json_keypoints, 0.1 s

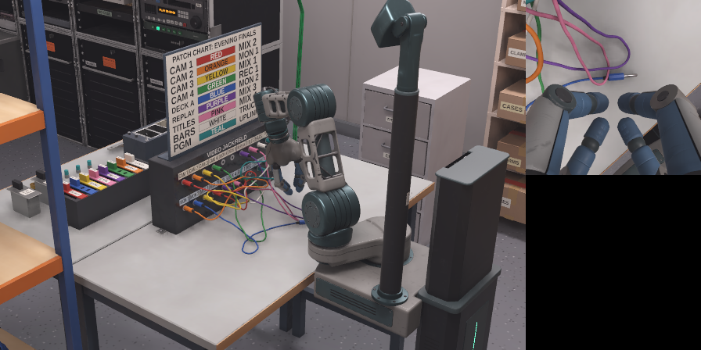R 416 -60 984, -16 -20 -97, -98 -7 18, 22, tips 0 -21 157, 20 0 157, 0 20 157, -20 0 157. Base. Camera -863 1605 2016, 58 -69 -43, -77 -64 0
{"arm": {"points": [435.3, -36.6, 1099.8, 436.4, -58.9, 980.0, 395.2, -61.8, 987.5], "thumb": [0.0, -20.6, 157.1], "index": [20.2, 0.0, 157.1], "middle": [0.0, 20.4, 157.3], "ring": [-20.1, 0.0, 157.1]}, "base": [0.0, 0.0, 0.000]}

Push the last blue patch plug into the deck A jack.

{"arm": {"points": [435.9, -36.7, 1098.6, 436.5, -59.7, 979.0, 394.9, -62.6, 986.8], "thumb": [0.0, -20.7, 157.2], "index": [19.9, 0.0, 157.2], "middle": [0.0, 20.8, 157.5], "ring": [-19.9, 0.0, 157.3]}, "base": [0.1, 0.0, 0.000]}
